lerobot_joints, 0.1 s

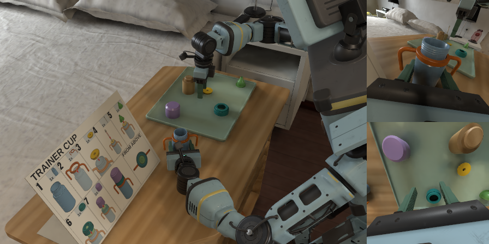R joints 96 50 -71 98 78 -95 50, 525 -293 102, 0 0 -100, -8 -100 0, 58. L joints 71 27 -68 80 133 -24 94, 564 -29 48, 29 -94 -19, -96 -29 0, 59. Torso joints 409. Base. Camera 383 963 996, 13 -76 -64, -99 -17 0
{"right_j1.pos": 96.5, "right_j2.pos": 50.0, "right_j3.pos": -71.1, "right_j4.pos": 97.6, "right_j5.pos": 77.8, "right_j6.pos": -95.0, "right_j7.pos": 49.8, "right_grip.pos": 52, "left_j1.pos": 71.0, "left_j2.pos": 26.8, "left_j3.pos": -68.2, "left_j4.pos": 80.4, "left_j5.pos": 133.3, "left_j6.pos": -24.3, "left_j7.pos": 93.9, "left_grip.pos": 53, "t1.pos": 409.3, "forward.pos": 0.0, "left.pos": 0.0, "turn_left.pos": 0.0}

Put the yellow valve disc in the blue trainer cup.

{"right_j1.pos": 94.2, "right_j2.pos": 56.3, "right_j3.pos": -69.9, "right_j4.pos": 97.1, "right_j5.pos": 78.0, "right_j6.pos": -93.0, "right_j7.pos": 43.3, "right_grip.pos": 53, "left_j1.pos": 70.9, "left_j2.pos": 26.6, "left_j3.pos": -68.1, "left_j4.pos": 80.3, "left_j5.pos": 133.3, "left_j6.pos": -24.4, "left_j7.pos": 93.7, "left_grip.pos": 44, "t1.pos": 409.2, "forward.pos": -0.1, "left.pos": 0.1, "turn_left.pos": 0.0}
